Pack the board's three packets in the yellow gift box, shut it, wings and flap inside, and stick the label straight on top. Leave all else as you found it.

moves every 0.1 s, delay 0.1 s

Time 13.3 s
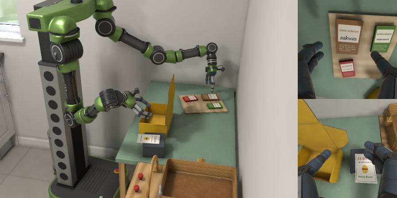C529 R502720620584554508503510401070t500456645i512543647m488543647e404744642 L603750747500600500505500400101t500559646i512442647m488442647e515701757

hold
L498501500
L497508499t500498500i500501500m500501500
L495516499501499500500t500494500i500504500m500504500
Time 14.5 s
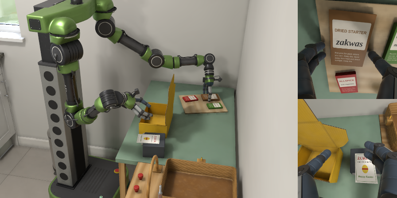C529 R502720620584554508503510401070t500456645i512543647m488543647e404744642 L600768747500600501506501400089t500553646i512447647m488447647e513705756

hold
Lt500497500i500504500m500504500
Lt500489499i500512500m500512500
Lt500489500i500513501m500513501
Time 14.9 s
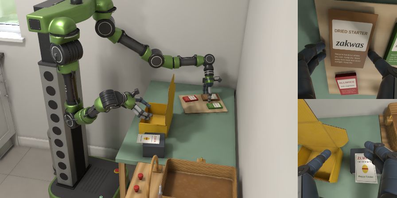C529 R502720620584554508503510401070t500456645i512543647m488543647e404744642 L600768747500600500506500400084t500550646i512450646m488449646e513705756

Lt500489500i500512501m500513501
Lt500496500i500504500m500504500
Lt500491500i500507500m500507500
L498501499t500486498i500510499m500510499
L498495499
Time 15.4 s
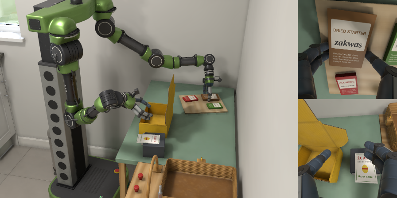C529 R502720620584554508503510401070t500456645i512543647m488543647e404744642 L600768747500600501506501400071t500543645i512456647m488456647e513705756

L498487499t500486498i500512499m500513499
L499478499i500513499
R498499500 L499471500
L499471500
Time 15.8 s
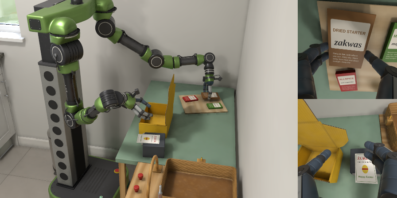C529 R502720620584554508503510401070t500456645i512543647m488543647e404744642 L600762747500600500506500400070t500543645i512456647m488456647e512706756

L499474500
L499483500
hold
hold
